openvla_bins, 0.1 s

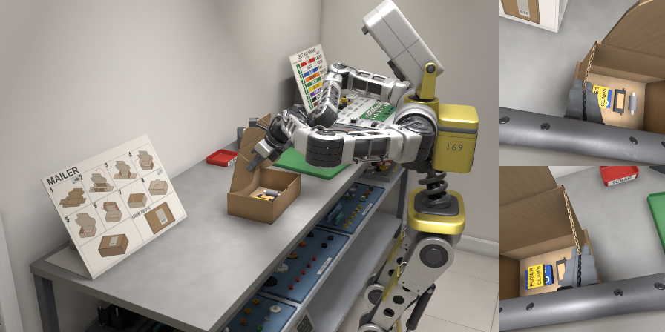R 115 -59 1913, -65 49 59, 48 -33 81, 2. L 5 3 1728, -53 63 56, 46 -33 82, 2. Base. Camera 1699, 0 -92 -38

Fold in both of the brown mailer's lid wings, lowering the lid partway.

132 135 128 135 124 142 1 133 135 128 136 121 140 3 128 128 128
